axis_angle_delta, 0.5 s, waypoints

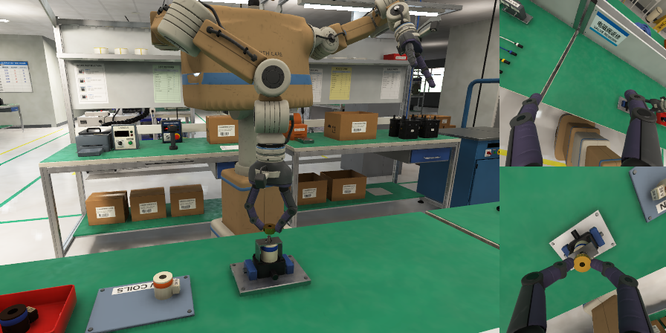R 432 -189 127, 0 0 -100, -74 -67 0, 22, tips 0 -20 145, 0 18 145. L 370 371 455, 60 -21 -77, 16 -91 37, 126, tips 0 75 146, 0 -74 147. Base. Camera 955 -515 419, -85 46 -25, 47 88 0

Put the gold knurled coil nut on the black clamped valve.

right position: -0.1 -0.2 -1.2; rotation: -0.20 -0.06 -0.98 0.1; gripper: 0.7; thumb: 0.0 2.4 -1.1; index: 0.0 -3.6 -1.9
left position: 0.0 0.0 0.0
base: 0.0 0.0 0.0
